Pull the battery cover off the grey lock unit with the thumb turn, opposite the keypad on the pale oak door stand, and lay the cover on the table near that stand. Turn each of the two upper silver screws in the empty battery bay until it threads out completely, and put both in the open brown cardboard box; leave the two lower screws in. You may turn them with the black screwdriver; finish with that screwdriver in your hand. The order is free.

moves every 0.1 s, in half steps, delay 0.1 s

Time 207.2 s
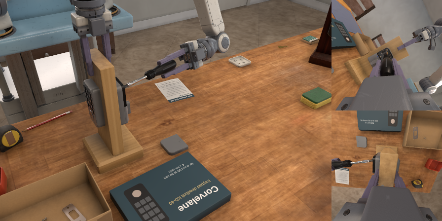C536 R464594418500600499414500449035e408505458 L501607442428500431486402514029e517541501

L495504496622498619500
L495504496623498617500
L494504498623498617500
L494502498623498617500
L493502499622498616500
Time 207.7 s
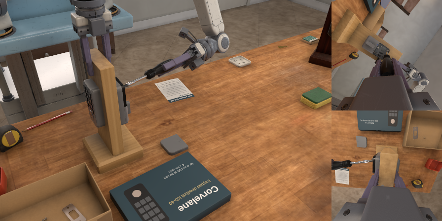C536 R464595418500600499414500449035e408505458 L501608442428502431555440441029e517541501

L493500499622498616500
R501514508 L492500501622498616500
L492498501622498619500
L493498499622498619500
L493496499622498619500
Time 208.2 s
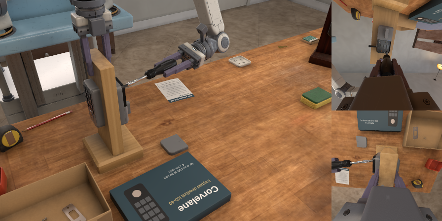C536 R464595418500600499414500449035e407505458 L500608443426502432561545435029e517541501

L494494498623498617500
L494494498623498617500
L494494498622498616500
L495494496622498616500
L495494496623498617500
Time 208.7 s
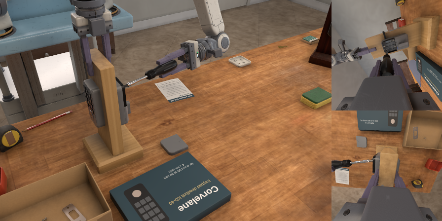C536 R464595418500600499414500449035e408505458 L500607444426501433500600501029e517541501

L497494495623500617500
L497494495617500612500
L497494495587500583500
hold
L495496496522500524500
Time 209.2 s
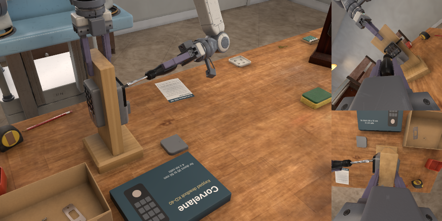C536 R464595418500600499414500449035e408505458 L500606443426500432446560559029e516541501

L495498496
hold
hold
L498500499
L503502503496500499500
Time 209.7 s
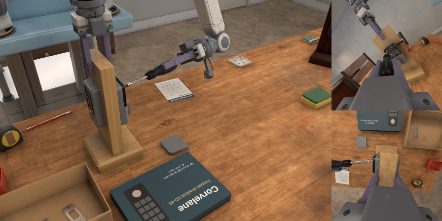C536 R464595418500600499414500449035e407505458 L500606443426500432444556561029e517541501

L505502504473500479500
L505504507450500454500
L508502507430498434500
R499514507 L506502508421498423500
L506502505416498420500
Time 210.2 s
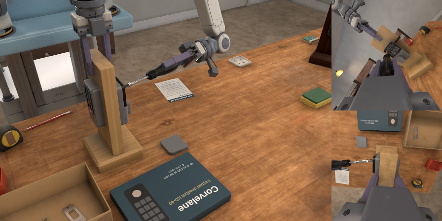C536 R464595418500600499414500449035e408505458 L501607444426500432464585539029e517542501

L506502505419500422500
L503502503441500443500
L503500503465500467500
hold
hold
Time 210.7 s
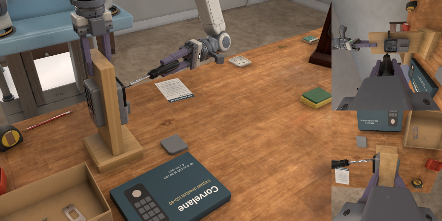C536 R464595418500600499414500449035e408505458 L502607445427501432497600504029e517542502

hold
hold
L500502500468500470500
L501502498436500439500
L501504498409500416500
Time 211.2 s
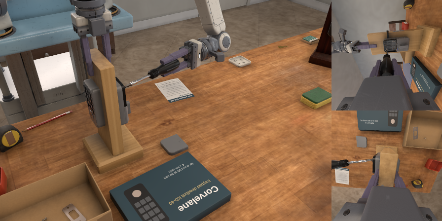C536 R464595418500600499414500449035e408505458 L502607445427501432510599491029e517542502

L501504498398500407500
L501502498394500403500
L503502497394500400500
L503502497394500400500
L503502497394500400500
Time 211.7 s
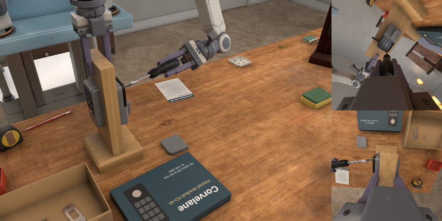C536 R464595418500600499414500449035e408505458 L502608444427500432560547436029e518543502

L503500497394500400500
L504498495392500401500
L504498495392500401500
L503498497392500399500
L503498497392500399500
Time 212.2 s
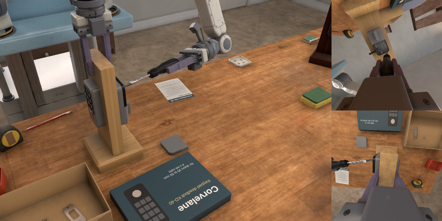C536 R464595418500600499414500449035e408505458 L503608444427499432561453436029e518543501

L501496498392500399500
L501496498394500400500
L501496498400500405500
L501496498426500430500
L500498500454500458500
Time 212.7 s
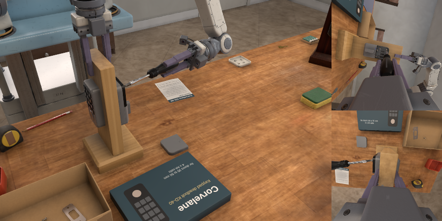C536 R464595418500600499414500449035e408505458 L503607443427500432511401489029e518543501

L500498500
hold
hold
hold
L500498500467502468500
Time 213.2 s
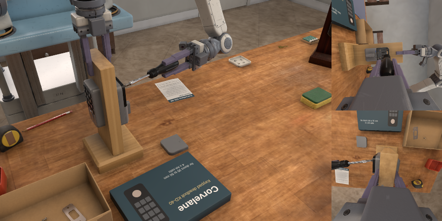C536 R464595418500600499414500449035e408505458 L503607443427499432503400498029e518543501

L499496502432502435500
L499496502401500409500
L499496502389500399500
L497496503385500395500
L499496504384500392500
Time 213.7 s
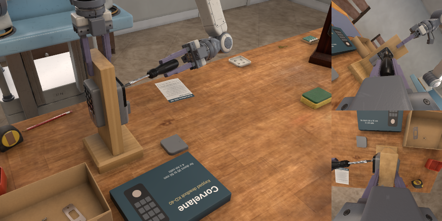C536 R464595418500600499414500449035e408505458 L503606444426499433454427551029e517543501

L497498503383500391500
L499498504389500396500
L499500502418500424500
L499500502451500455500
hold
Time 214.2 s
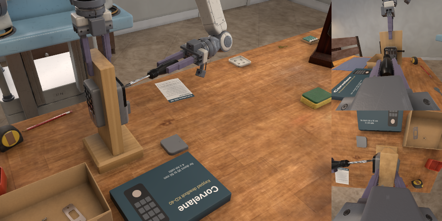C536 R464595418500600499414500449035e408505458 L502606444426500433433506574029e517542502

hold
hold
hold
L497496497502500501500
L492496493503500503500
L488496490
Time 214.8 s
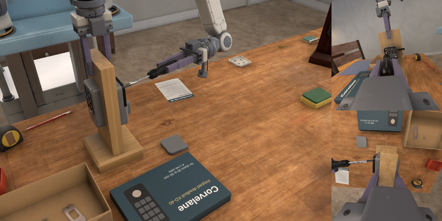C536 R464595418500600499414500449035e408505458 L502606444426500433433510574029e517541501

L486498488
L489498491
hold
hold
L495500496500500500500
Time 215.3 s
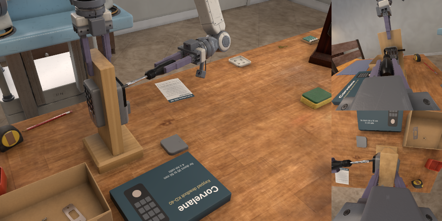C536 R464595418500600499414500449035e408505458 L501606443426501433433508574029e516540501

R501514508
hold
L495500496506498505500
L497500495533500532500
L498500493565500562500
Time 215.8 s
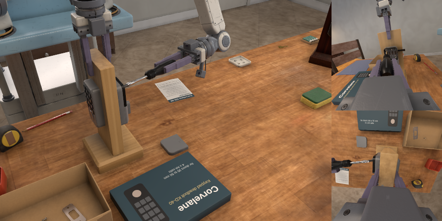C536 R464595418500600499414500449035e408505458 L501606443426501432433506574029e516540501

L499500492593500586500
L499502492606500600500
L499502492611498604500
L498504493614498607500
L498504493614498607500
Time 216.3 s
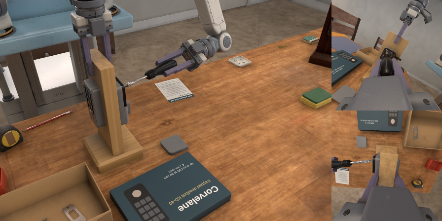C536 R464595418500600499414500449035e407505458 L501606442426501433451430553029e516541500

L497504495614500607500
L495504496613500608500
L495504496614500609500
L494504498614500609500
L493504499614500609500
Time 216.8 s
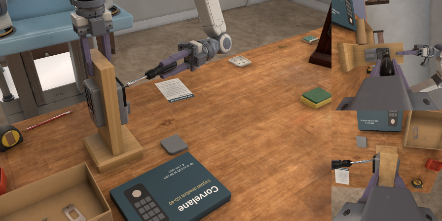C536 R464595418500600499414500449035e407505458 L502607442426501432515403482029e517542500

L493502499613500608500
L492502501607498603500
L493500499578498578500
L494498498546498548500
hold
